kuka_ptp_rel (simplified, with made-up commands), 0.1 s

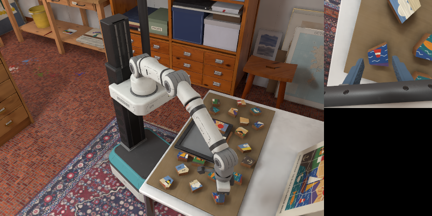R joints 15 68 48 0 64 -58, 771 -189 69, 0 0 -100, -68 73 0, 56. Torso joints 479. Base. Camera 1089 -761 1078, -58 50 -65, 68 73 -4

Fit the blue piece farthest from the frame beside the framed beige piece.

PTP_REL {A1 0.00, A2 0.59, A3 -0.03, A4 0.00, A5 -0.55, A6 0.01}
